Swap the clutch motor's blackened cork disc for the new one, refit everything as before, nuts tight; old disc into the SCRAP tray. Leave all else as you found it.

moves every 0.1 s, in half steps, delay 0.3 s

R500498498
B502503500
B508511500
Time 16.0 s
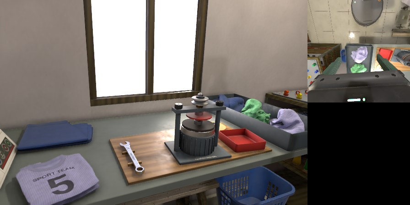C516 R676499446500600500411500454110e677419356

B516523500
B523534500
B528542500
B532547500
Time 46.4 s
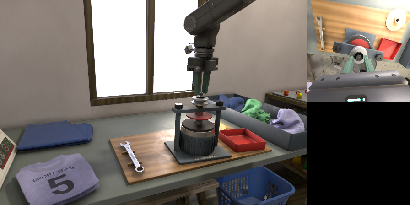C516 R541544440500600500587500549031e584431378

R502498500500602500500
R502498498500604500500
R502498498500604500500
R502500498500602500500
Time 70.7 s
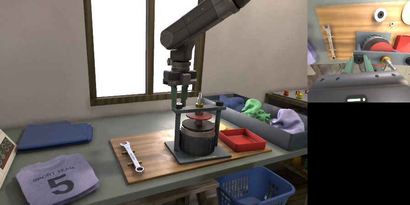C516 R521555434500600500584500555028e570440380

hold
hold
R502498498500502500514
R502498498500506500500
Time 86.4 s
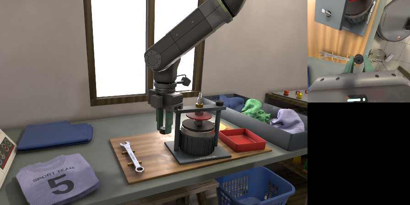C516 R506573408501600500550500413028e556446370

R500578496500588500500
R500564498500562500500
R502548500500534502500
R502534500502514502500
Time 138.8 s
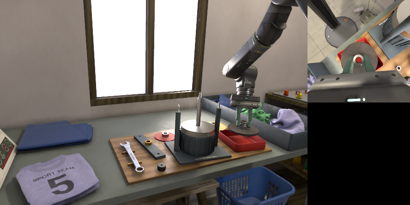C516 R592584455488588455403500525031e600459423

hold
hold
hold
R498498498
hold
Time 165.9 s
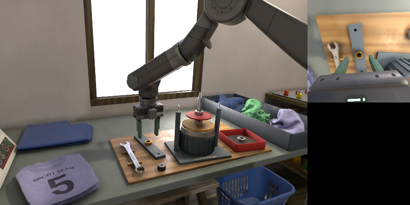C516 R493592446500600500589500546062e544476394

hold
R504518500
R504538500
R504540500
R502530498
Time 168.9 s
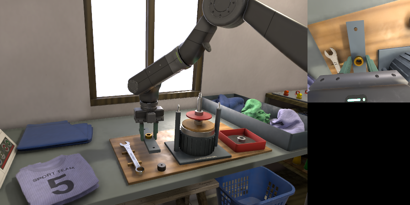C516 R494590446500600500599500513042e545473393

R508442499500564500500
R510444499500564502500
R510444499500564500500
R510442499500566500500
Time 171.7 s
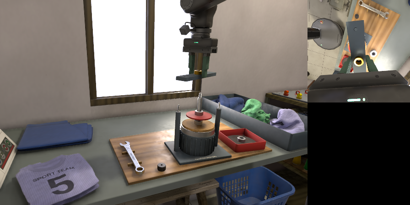C516 R539531440500600500438500579042e587429375

R502514498502522500500
R502502498500506500500
hold
hold
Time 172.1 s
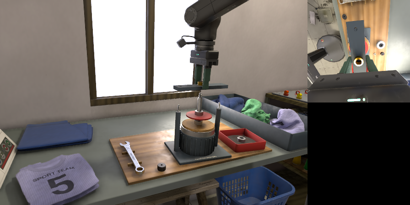C516 R541539440500600500472500596042e586430376

R502508498500500500500
R502522498
R500528498
R500526498
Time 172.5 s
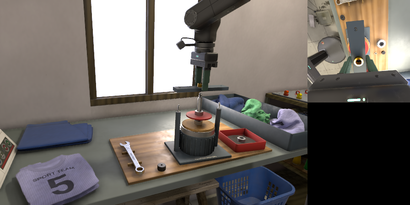C516 R541540440500600500473500596042e586430377

R502526498
R502526498
R502528498
R502528498
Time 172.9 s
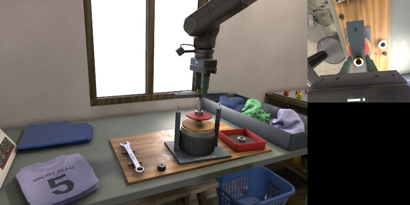C516 R541546440500600500473500596042e583432379

R502526498
R502526498
R502524498
R502518498
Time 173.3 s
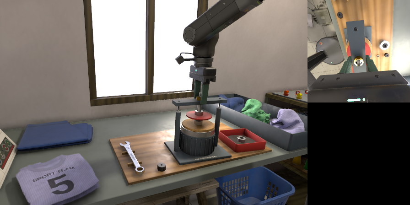C516 R541553440500600500473500596042e581434381

R502508500
hold
hold
R502500498500500500520
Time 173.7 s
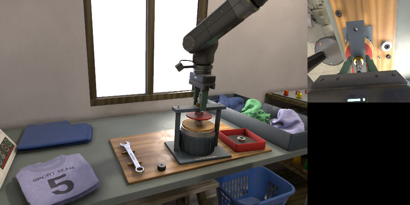C516 R541559440500600500473500596042e578437383

hold
hold
hold
hold
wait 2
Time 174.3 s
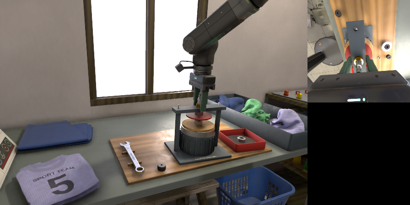C516 R541559440500600500473500596059e578437383

hold
R502472500
R502442500
R502416498
R502406500500498500479
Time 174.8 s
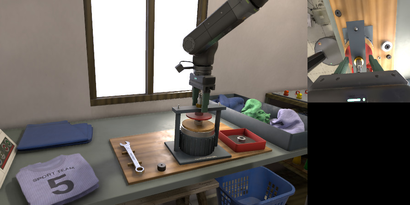C516 R541557440500600500473500596062e579436383

R503418508500480500500
R507444521500462500500
R509484539500452500500
R512518555500446500500
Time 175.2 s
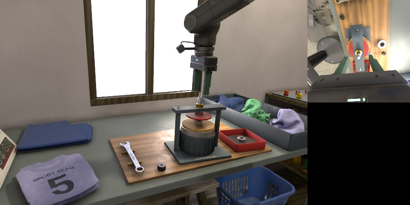C516 R541540440500600500470500595062e585431377

R513548565500438500500
R513564569500430500500
R513572567500424500500
R513574563500422500500
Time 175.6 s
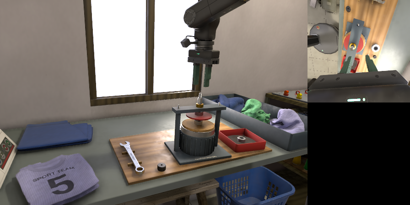C516 R544541452500600500432500573041e584434384

R516576561502422500500
R514576561502422500500
R512578557500422500500
R512578557500422500500
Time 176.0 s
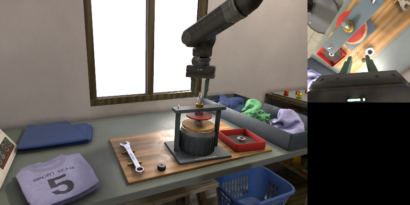C516 R546555465500600499405501530041e580442395

R512580557502420500500
R512580555502420502500
R512578553500422502500
R510574551500426500500
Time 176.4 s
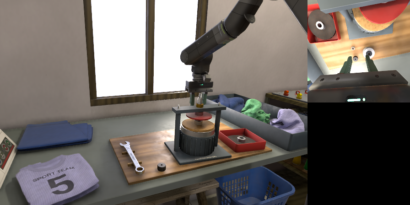C516 R549575480501600500407500464041e575460412

R507558539502440500500
R506538525502458500500
R505518512502478500500
hold
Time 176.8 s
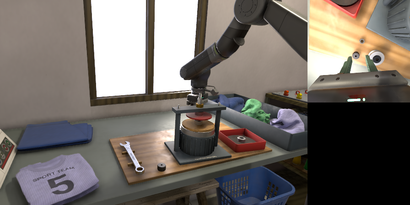C516 R550592491500600499438500421041e574475422

hold
hold
hold
R500514498
R500530498
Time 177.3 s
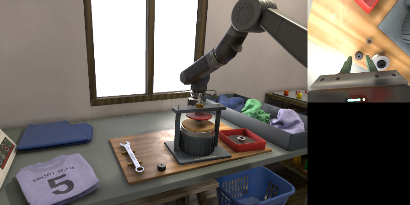C516 R551594493500600500446500416041e574477424

R500532498
R500520498
R500508498
hold
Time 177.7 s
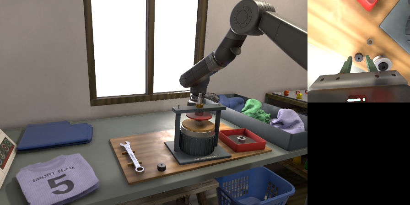C516 R551599493500600500446500416041e573480425

hold
R502500498500500500460
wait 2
R500498500
hold
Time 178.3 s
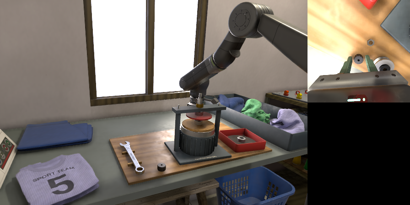C516 R551601492500600500446500416041e573482425

hold
hold
hold
R502474496500486500500
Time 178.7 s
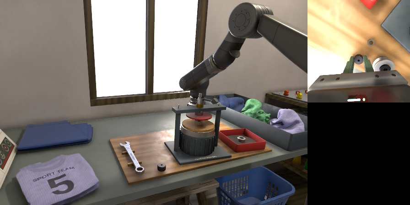C516 R551601493500600500446500416028e573482425

R503448490500466500500
R506426476500436500500
R509414461500412500500
R512410449500402500500
R514414441500400500500
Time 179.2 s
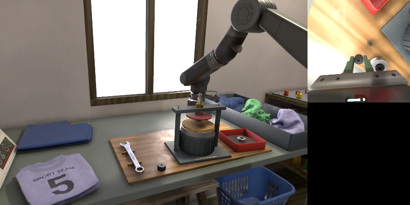C516 R551591490500600500471500404028e574474422

R515420437498398500500
R515422435498398500500
R515424433500398500500
R517426431500398500500
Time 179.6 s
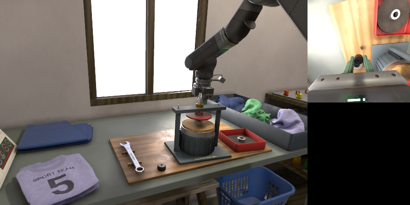C516 R554573478500600500544501410028e579455410

R517428429500398498500
R517432427500398498500
R517436427498398500500
R517442429498404500500
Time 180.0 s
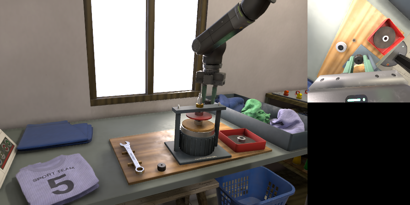C516 R557556463500600500594500467028e585440396

R514458441500424500500
R511478457500446500500
R506492478498472500500
hold
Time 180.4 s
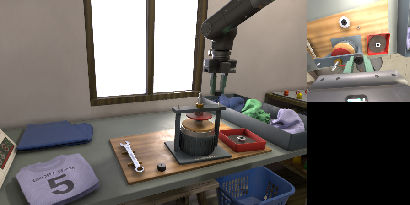C516 R561544448500600500594500535028e592430382

hold
R500498498500500500500
R500502498
R502520498
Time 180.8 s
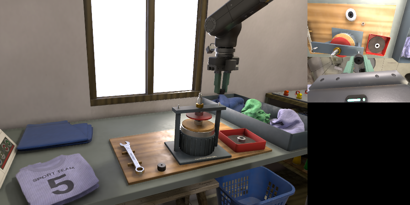C516 R561544446500600499589500546028e593429380

R502538498
R502540498
R502532498
R502524498
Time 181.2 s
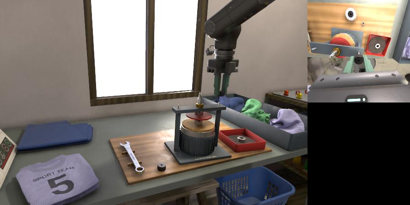C516 R561548446500600499588500547028e592430382

R502520498
R500512498
hold
hold
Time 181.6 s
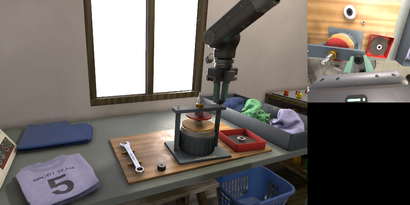C516 R562554446500600499589500547028e589432385

R500502498500530500500
R500502498500562500500
R500502498500586500500
R500502498500602500500
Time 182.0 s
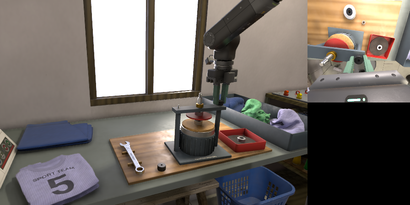C516 R562555446500600500592500539028e589432385

R500502498500608500500
R500502498500610500500
R500502498500610500500
R500500498500610500500
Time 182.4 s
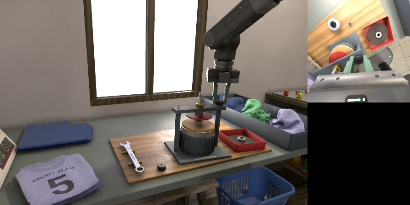C516 R562555446500600500595500469028e589432385

R500500498500610500500
R498500498500610500500
R498500498500610500500
R498500498500610500500
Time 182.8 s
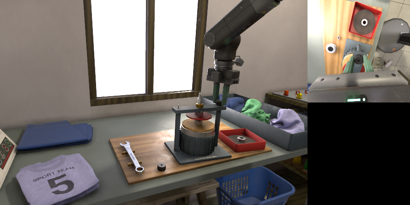C516 R562555446500600500541500409028e590432385

R498500500500610500500
R498500500500610500500
R500500500500610500500
R500500500500610500500
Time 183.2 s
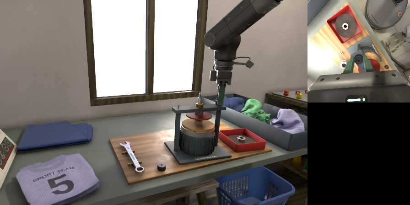C516 R562555446500600500461500408028e589432384

R500500500500610500500
R500500500500610500500
R500500500500610500500
R500500500500610500500
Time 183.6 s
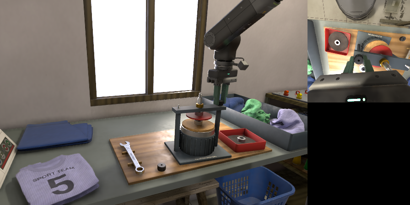C516 R562555446500600500406500466028e589432384

R500498500500610500500
R500498500500610500500
R500498500500610500500
R500498500500610500500
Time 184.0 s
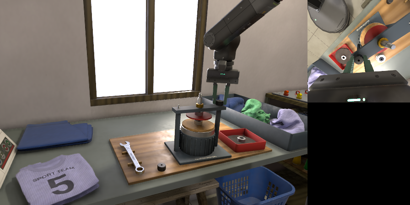C516 R562555446500600500412500547028e589432384

R500498500500608500500
R502498500500608500500
R502498500500610500500
R502498498500606500500
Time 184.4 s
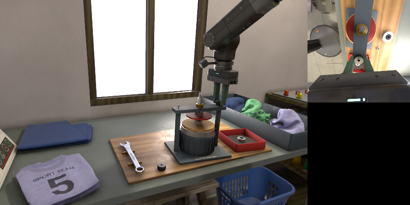C516 R561555446500600500475500597028e589432385

R500498498500592500500
R500498498500574500500
R500498498500542500500
R500498498500514500500
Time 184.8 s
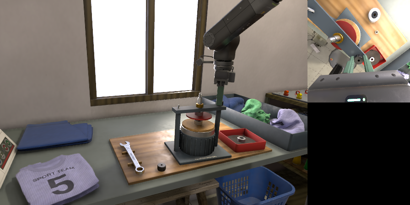C516 R561555446500600500543500590028e589432385

hold
hold
R500498498500498500514
R500498498500494500500
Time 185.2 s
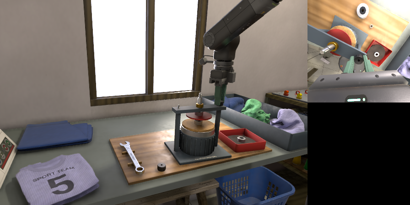C516 R561555446500600500566500576028e589432385

R500498498500482500500
R500498498500466500500
R502498498500436500500
R502498498500408500500
R502498498500394500500
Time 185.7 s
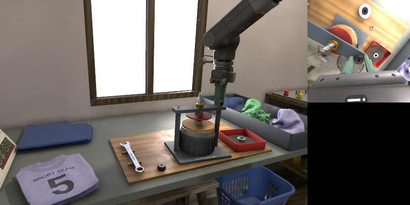C516 R561555446500600500554500584042e589432385

R502498498500392500500
R502500498500392500500
R502500498500392500500
R502498498500392500500
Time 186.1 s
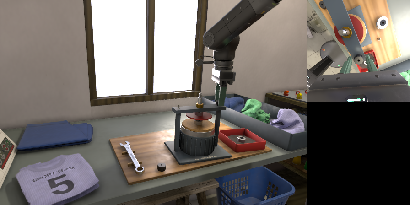C516 R561555446501600500492500600042e589432385

R500498500500392500500
R500498500500392500500
R502500498500392500500
R502498498500392500500
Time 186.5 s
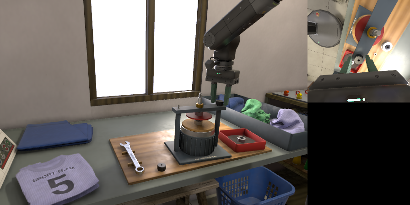C516 R562555446500600500422500562042e589432384

R502498498500392500500
R500498498500392500500
R500500498500390500500
R502498498500390500500
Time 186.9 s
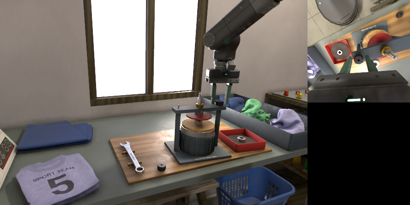C516 R561555446500600501403500475042e589432384

R502498498500392500500
R502498498500392500500
R500500498500392500500
R500500500500392500500
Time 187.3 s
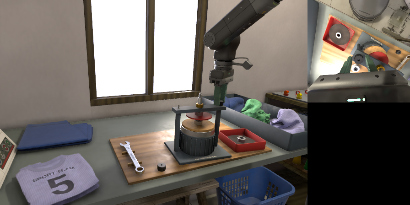C516 R562555446500600500453500412042e590432384

R502498498500392500500
R502498498500392500500
R502498498500392500500
R500498498502392500500
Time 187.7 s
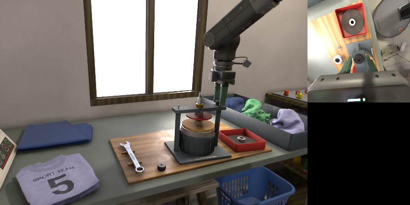C516 R561555446500600500533500405042e589432385

R500498498502392500500
R502498498500392500500
R502500498500392500500
R502500498500392500500
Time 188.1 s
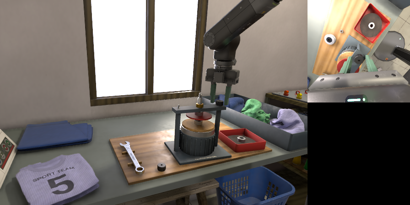C516 R561555446500600500587500450042e589432385

R502498498500400500460
R500498498500436500460
R500498498500476500460
R502498498500498500500
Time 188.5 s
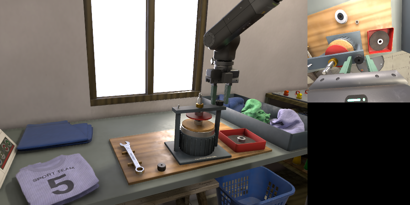C516 R562555446500600500593500537042e589432385

R500498498500510502471
R500498498500534502500
R500498498500560502500
R500498498500584502500
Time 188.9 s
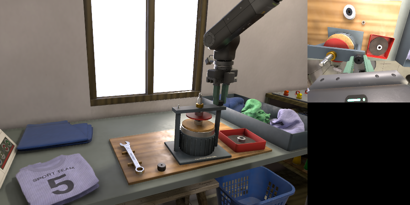C516 R562555446500600500590500544028e589432385

R500498498500602502500
R500498498500608502500
R500498498500608500500
R500498498500608500500
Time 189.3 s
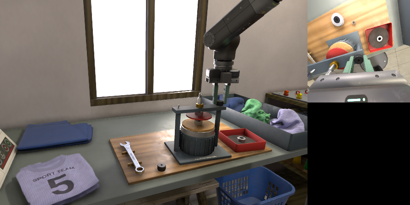C516 R562555446500600500599500486028e589432385

R500498498502608500500
R500498498502608500500
R500498498502610500500
R500498498502610500500
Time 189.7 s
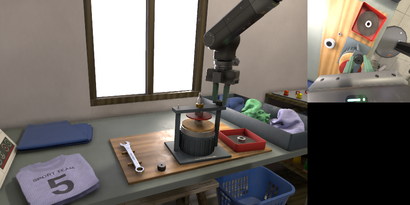C516 R562555446500600500557500418028e589432385

R500498500502608500500
R500498500502608500500
R500498500500608500500
R500498500500608500500
